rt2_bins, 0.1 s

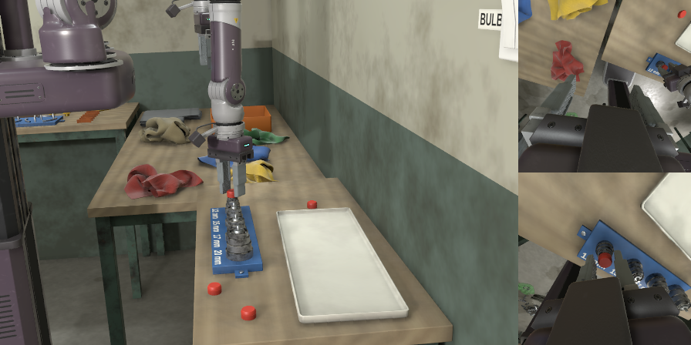R 346 -17 72, 0 0 -100, 58 -82 0, 33. L 361 250 332, 0 0 -100, 0 -100 0, 94. Base. Camera 82 -1241 473, 25 93 -28, 96 -27 -4

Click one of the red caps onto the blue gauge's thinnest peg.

0 130 128 133 128 128 128 152 128 128 128 128 128 128 0 128 128 128
